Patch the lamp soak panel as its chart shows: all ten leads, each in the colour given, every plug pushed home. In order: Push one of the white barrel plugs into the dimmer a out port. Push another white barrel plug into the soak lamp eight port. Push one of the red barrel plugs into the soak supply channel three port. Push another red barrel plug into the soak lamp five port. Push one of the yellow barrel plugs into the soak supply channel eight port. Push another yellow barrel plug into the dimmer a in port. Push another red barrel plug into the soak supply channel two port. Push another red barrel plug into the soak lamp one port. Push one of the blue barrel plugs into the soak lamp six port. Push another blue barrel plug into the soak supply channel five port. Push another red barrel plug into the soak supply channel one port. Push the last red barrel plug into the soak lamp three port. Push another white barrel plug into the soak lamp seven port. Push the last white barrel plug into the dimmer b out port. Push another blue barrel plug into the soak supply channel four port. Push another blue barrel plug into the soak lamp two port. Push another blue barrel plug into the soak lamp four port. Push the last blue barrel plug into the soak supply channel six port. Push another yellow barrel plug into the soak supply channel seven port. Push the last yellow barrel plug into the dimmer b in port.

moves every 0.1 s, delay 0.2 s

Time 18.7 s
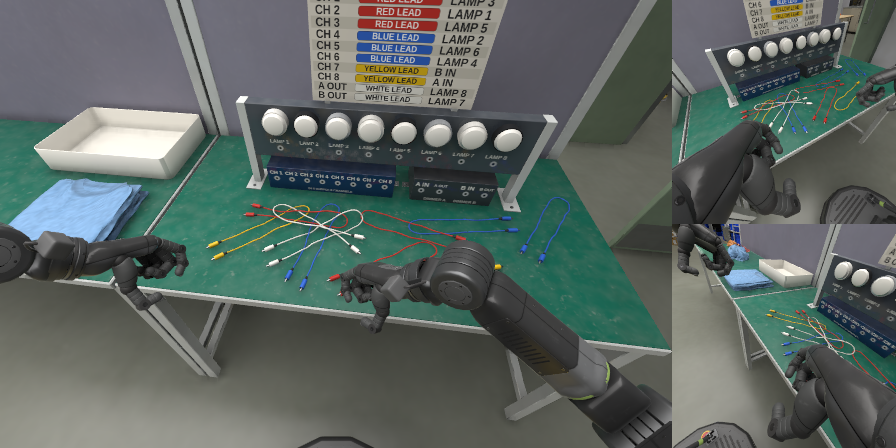C547 R505632314464589474448504586023t516518607i517569608m506543574r490540566l479539560e599617264 L431616318546587479468494405023t516482607i517431608m506456574r490460566l479461560e367583235 E500547

R442514496502494499500t500497500i500499500m501500500r500501500l500500499 Lt500503500i500501500m501500500
R442513497502494499500t500501500r500501500l500501500 Lt500499500m500500501
R443513497502495500500m500500501l500500501 Lm500500501
R448512497502495500500t501504500 Lt501496500
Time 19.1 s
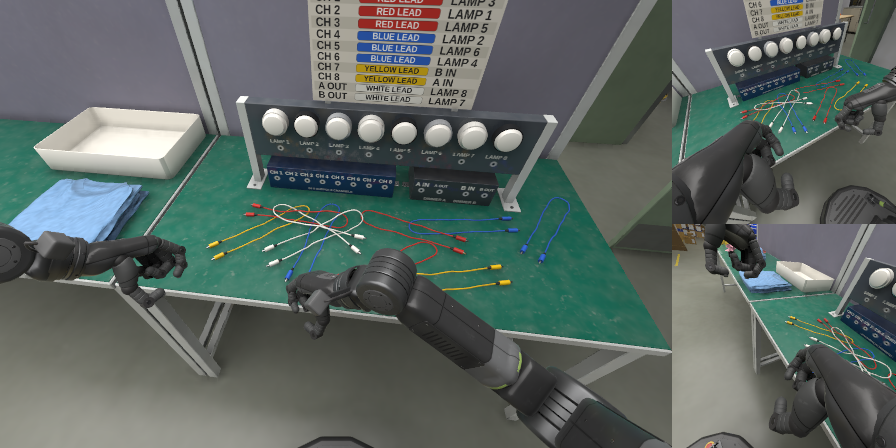C547 R480638312467591473441503581017t517523606i518566607m507543574r490540566l479539559e579623271 L431616318546586479468494405017t517477606i518434607m507457574r490460566l479461559e368583235 E500547

R456510497502496500500t501504499i501495498m500500499r500500499l500500499 Lt501496498i501505498m500500499l500500499
R468507498502497500500t500501500i500501500m500501500r500499500l501500500 Lt500499500i500499500l501500500
R477505499501498500500i500501500 Li500499501
R488502499 Lr500500501l500500501
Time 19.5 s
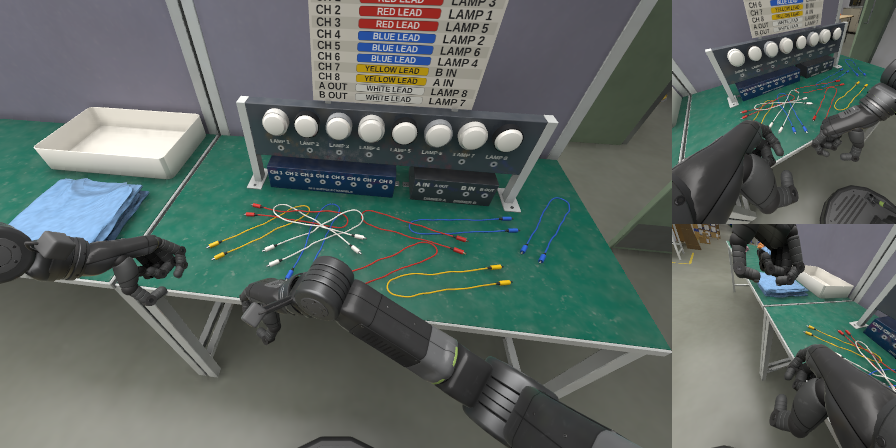C547 R460643311470591473436501576011t517528606i518564607m506543574r490541566l478539559e561624275 L431616318546586479468494405011t517472605i518436607m506457574r490460566l479461559e368583235 E500547

Lm500500501
Rm500499500
hold
hold
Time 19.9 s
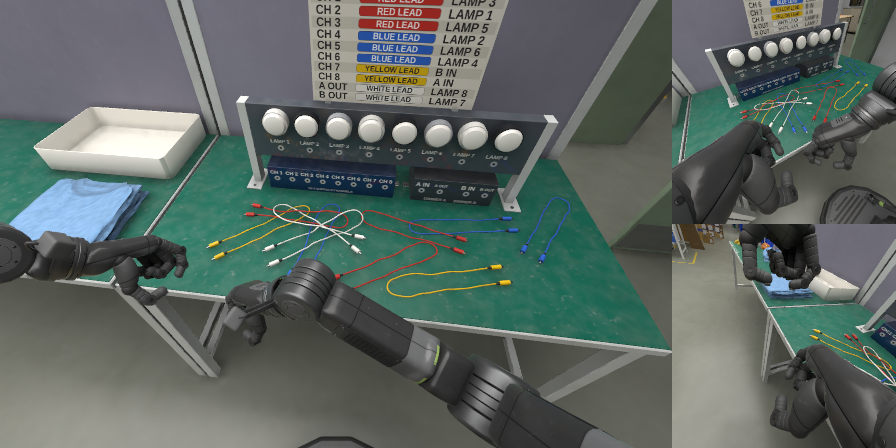C547 R455644311470592473434501576013t517527606i518566607m506544575r490540566l479539560e555624276 L432616318546586479468494405013t517473606i518434608m506457574r490460566l479461560e368583235 E500547

R501500500
hold
L502498500
hold
hold
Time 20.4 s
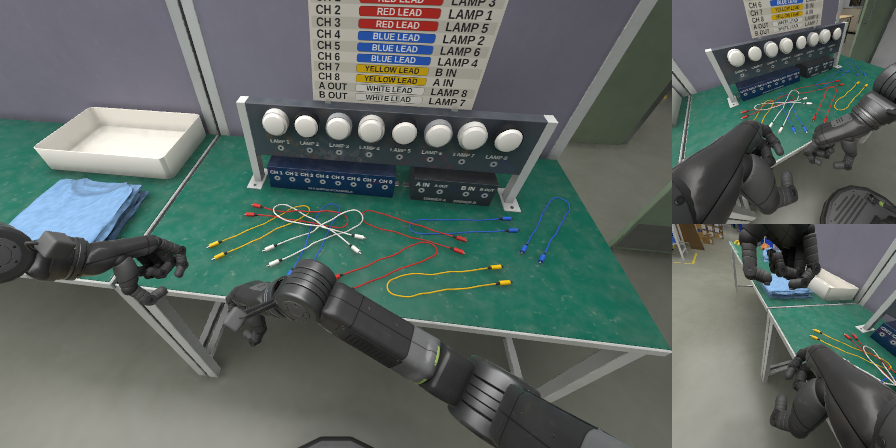C547 R455644311470592473435501576012t517527606i518566607m506543574r490540566l479539560e555624276 L431616318546586479468494405013t517473606i518434608m506457575r490460566l478461560e368583235 E500547

hold
B503501499
B511502497
B522504494
L500501504499500500500 B534507491
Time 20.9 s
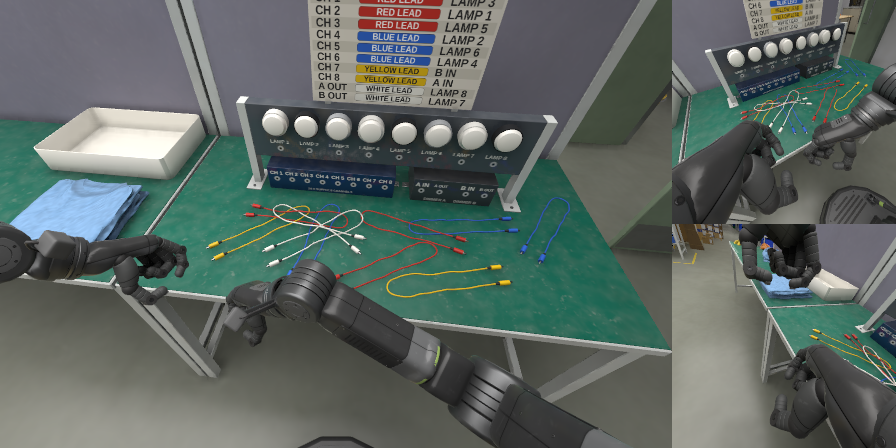C547 R455644311470592473435501576012t517527606i518566607m506543574r490540566l479539560e555624276 L432616318546587480468494405013t517473606i518434608m506457575r490460566l478461560e368583235 E500547

B545509487
B554510485
B560511483
B563512483
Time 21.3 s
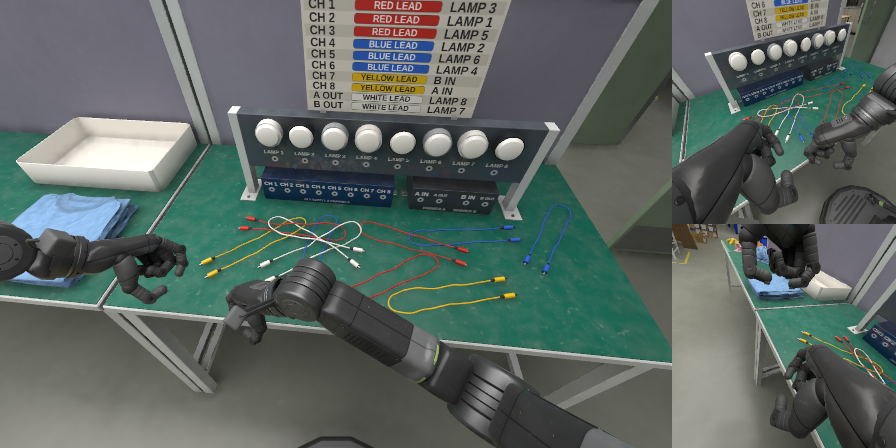C547 R455644312470592473435501576012t517527606i518566607m506543574r490540566l479539560e555624275 L431616319546586479468494405013t517473606i518434608m506457575r490460566l478461560e368583234 E500547

R502499499 B563512482
B562512483
L502498499 B558511484
B553510486
